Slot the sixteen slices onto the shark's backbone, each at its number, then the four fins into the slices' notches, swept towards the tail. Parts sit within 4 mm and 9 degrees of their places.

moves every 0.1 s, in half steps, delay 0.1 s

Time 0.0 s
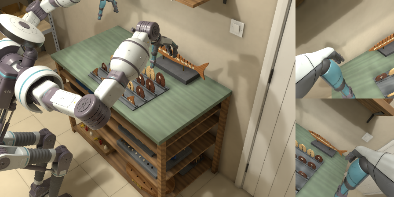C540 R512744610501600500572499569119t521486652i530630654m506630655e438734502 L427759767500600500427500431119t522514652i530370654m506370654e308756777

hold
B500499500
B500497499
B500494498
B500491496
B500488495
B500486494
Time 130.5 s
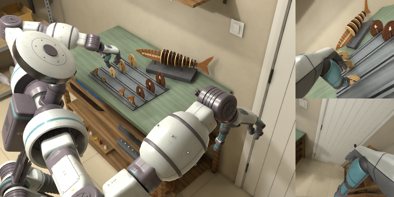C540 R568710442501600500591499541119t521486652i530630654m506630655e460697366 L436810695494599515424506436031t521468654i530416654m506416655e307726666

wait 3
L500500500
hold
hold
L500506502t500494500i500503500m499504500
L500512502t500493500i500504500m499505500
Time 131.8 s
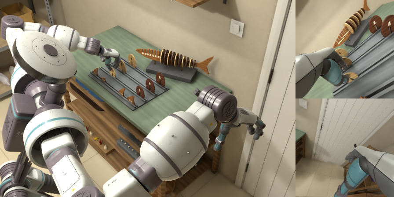C540 R568710442501600500591499541119t521486652i530630654m506630655e460697366 L435816695494599515424506436014t521458654i530422654m506424655e308727666

L500508500t500495500i500505500m500506500
Lt500495500i500505500m500506500
Lt500499499i500505500m500501499
Li500505500
Li500505500
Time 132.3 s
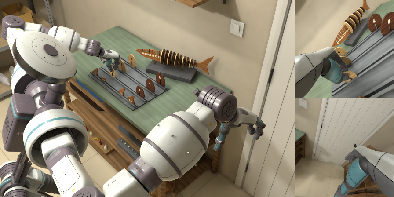C540 R568710442501600500591499541119t521486652i530630654m506630655e460697366 L435818695494599515424506436003t521454654i530429655m505431655e309727667

Lt500494498i500502499m500503499
Lt501487497i499504498m500505499
Lt502482494i499508496m501506498
L500496498t502482494i499510496m501506497
L500486498m501507497
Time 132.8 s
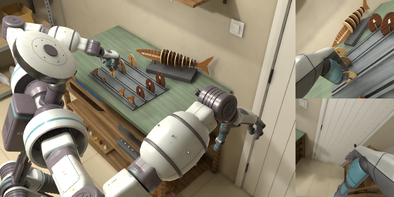C540 R568710442501600500591499541119t521486652i530630654m506630655e460697366 L435818695494599515424506436001t521453653i530431655m505431655e309727667

L502476500
L504472500
L510468496
L526460490500508500500
L540450486500518500500
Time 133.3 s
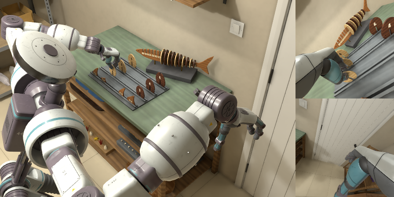C540 R568710442501600500591499541119t521486652i530630654m506630655e460697366 L436813695495599515424506436001t521452653i529431654m506431655e308726666

L550440488500528500500
L552434494500534500500
L550434506500536500500
L546438516500538500500
L542448526500540500500
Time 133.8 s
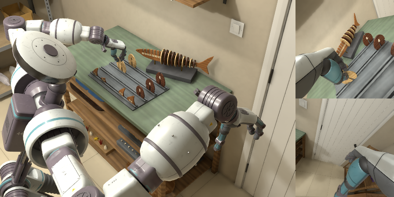C540 R568710442501600500591499541119t521486652i530630654m506630655e460697366 L449797693498599517410506456001t521452653i529431654m506431655e311729668

L540456534500538500500
L540464540500538500500
L540470544500538500500
L540476546500538500500
L542480548500538500500
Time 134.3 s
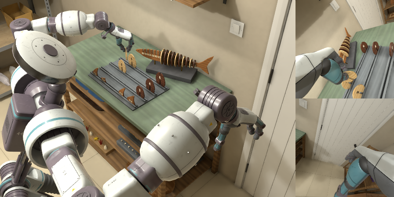C540 R568710442501600500591499541119t521486652i530630654m506630655e460697366 L460786702504599517401506490001t521452653i529431654m506431655e320735673

L544484552502540500500
L548488556502538500500t501484495
L552490560502538500500e592544522
L554494560502536500500
L552496558502530500500
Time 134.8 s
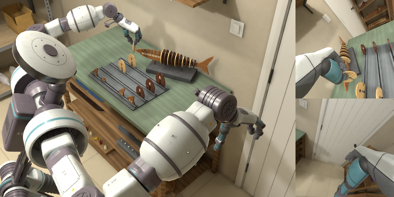C540 R568710442501600500591499541119t521486652i530630654m506630655e460697366 L472782716510598514403506525001t521452653i529431654m506431655e339747679

L548504552502524502500
L540506542502516502500
L530510530
L514514516
L504512504502500500500i500510496m500508496
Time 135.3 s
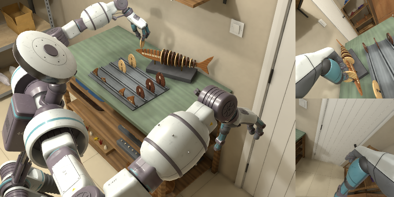C540 R568710442501600500591499541119t521486652i530630654m506630655e460697366 L484782728512598512410506543001t521452653i529431654m506431655e362754681

L498508500
hold
hold
hold
hold
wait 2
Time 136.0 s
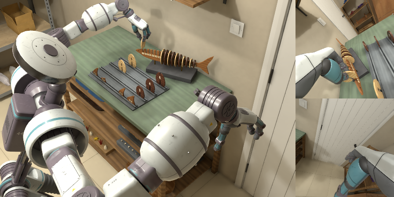C540 R568710442501600500591499541119t521486652i530630654m506630655e460697366 L484784729512598513410505543001t521452653i530431654m505432654e362755681

L498502502500502500500
L498504502500504500500
L498504502502506500500
L500504500502506500500
L500514500
L500524500
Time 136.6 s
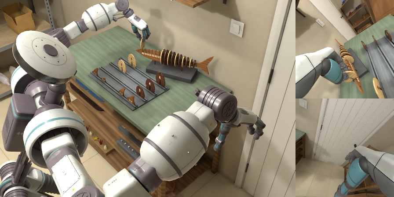C540 R568710442501600500591499541119t521486652i530630654m506630655e460697366 L484785729513598514412505547001t521452653i530431654m505432654e363755681

L500528500
L500526500
L500524500
L500522500
L500520500
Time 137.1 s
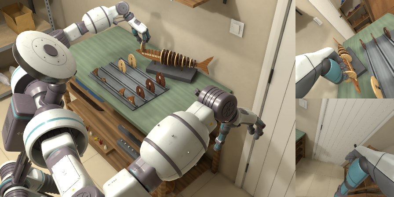C540 R568710442501600500591499541119t521486652i530630654m506630655e460697366 L484791729513598514412505547001t521452653i530431654m505432654e362758681

L500522500
L500522500
L500522500e496500500
L500520500e494498500
L500520500
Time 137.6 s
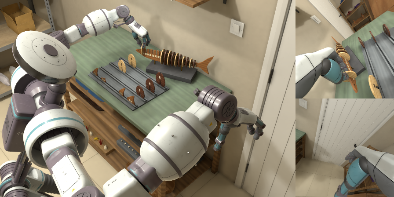C540 R568710442501600500591499541119t521486652i530630654m506630655e460697366 L484797729513598513412505547001t521452653i530431654m505432654e361759680

L498518500
L500514500
L500506502
hold
L500500500
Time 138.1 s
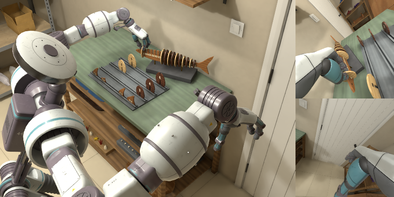C540 R568710442501600500591499541119t521486652i530630654m506630655e460697366 L484801729513598514412505547001t521452653i530431654m505432654e361760680

hold
Lt500489496i500507497m501506497
Lt500496499i500503499m500502499
L500502500t500501500i500499500m500499500
hold
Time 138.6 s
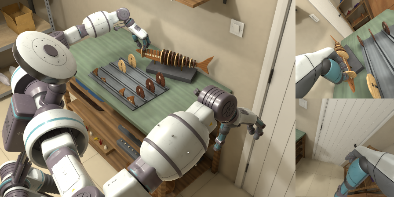C540 R568710442501600500591499541119t521486652i530630654m506630655e460697366 L484801729513598514412505547001t521453653i530431654m506431654e361760680

Lt500501500i500499500m500499500
Li500499500m500499500
L500496500t500503500i500497500m500497500
L500484500t500507500i500494500m500494500
L500474500t500510500i500491500m500491500
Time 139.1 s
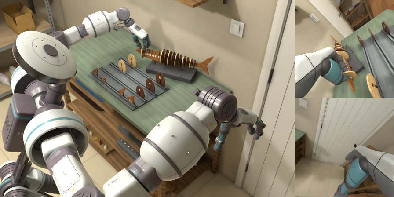C540 R568710442501600500591499541119t521486652i530630654m506630655e460697366 L484801729513598514412505547007t521456654i530427655m505428655e361760680

L496474492t500511500i500489500m500489500
L494480482i500493500
L488486462500494500500
L484490440500484500500
L480494418500474498500
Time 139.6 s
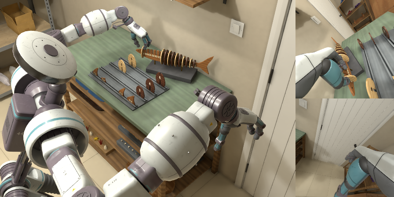C540 R568710442501600500591499541119t521486652i530630654m506630655e460697366 L482796723512598514410505544031t521468654i530416655m505416655e357757680

L480496406500468498500
L482500406498466498500
L488502410498464498500
L492508418498464500500
L496508422498464500500
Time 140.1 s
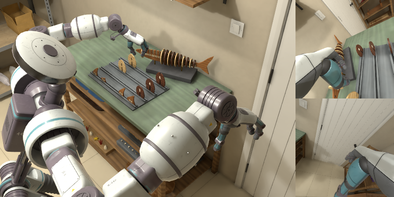C540 R568710442501600500591499541119t521486652i530630654m506630655e460697366 L478795700508598518401505515031t521468654i530416655m505416655e338750678

L498508424498464498500
L498508426500464498500
L500510426500464500500
L502512426500462500500
L504514426500462500500e532518506
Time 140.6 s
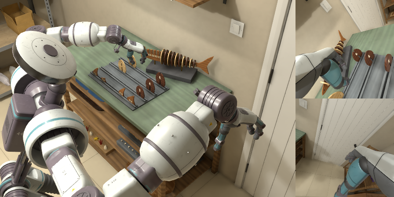C540 R568710442501600500591499541119t521486652i530630654m506630655e460697366 L477798681502598519402506482031t521468654i530416655m505416655e335748678

L506516424500464500500
L510514422500464500500
L510518416500464500500
L514520414500464500500
L516522412500466500500e596556500
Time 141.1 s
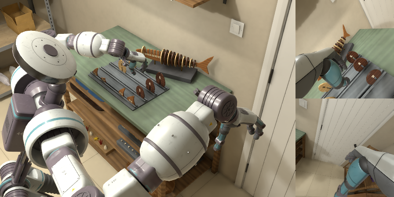C540 R568710442501600500591499541119t521486652i530630654m506630655e460697366 L478802660497598519413507451031t521468654i530416655m505416655e347757679

L516522418500474502500
L516520430500480502500
L512518448
L508514464500496502500
L504514482
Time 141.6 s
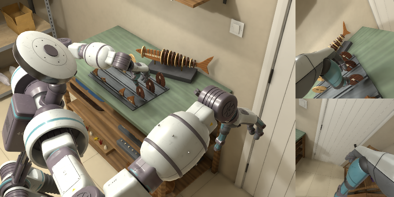C540 R568710442501600500591499541119t521486652i530630654m506630655e460697366 L482807642493598518424507436031t521468654i530416655m505416655e367769678

L502516492
hold
hold
hold
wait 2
L498506502t500494500i500503500m500504500
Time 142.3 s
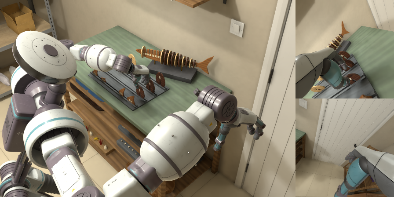C540 R568710442501600500591499541119t521486652i530630654m506630655e460697366 L482809641493598518424506436031t521468654i530416655m505416655e370771678

L498512504t500493500i500505500m500505500
L498518504t500493500m500505500
L500522502t500494500i500505500m500506500
L500522502t500495500i500505500m500506500
L500520502t500495500i500505500m500506500
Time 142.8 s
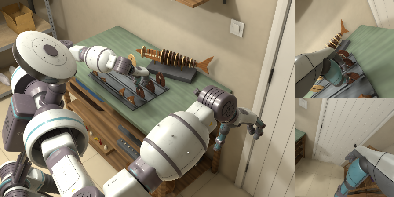C540 R568710442501600500591499541119t521486652i530630654m506630655e460697366 L482813641493598518424506436016t521459654i530422655m505423655e368772677

L500514502t500495500i500505500m500506500
L500508500t500495500i500505500m500506500
Lt500495500i500505500m500506500
Lt500499500i500505500m500501500
Li500506500
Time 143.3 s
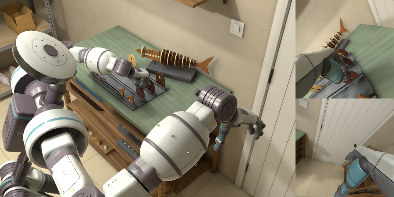C540 R568710442501600500591499541119t521486652i530630654m506630655e460697366 L482815641493598518424506436003t521454654i530430655m505431656e368773677

L500502500t500494498i500502499m501503498
Lt501487496i500505498m501506498
Lt502481494i499508496m501507497
L500500500t502481494i499510496m500507497
L500496500
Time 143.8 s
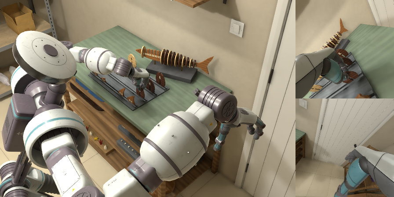C540 R568710442501600500591499541119t521486652i530630654m506630655e460697366 L482815641493598518424506436001t521453654i530431655m506431655e368773677

L500486500i500510496m500508497
L500478502
L500474504e502484504
L500472510
L496466526500504502500
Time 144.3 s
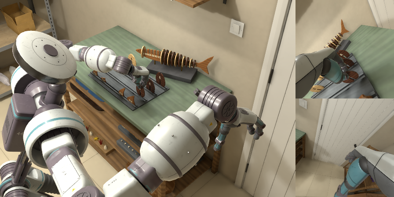C540 R568710442501600500591499541119t521486652i530630654m506630655e460697366 L482811642493598518424506436000t521452654i530431655m506432655e368772678

L492460546500512502500
L486448564498520500500
L482440576498528500500
L482438580498534498500
L486442578500536498500
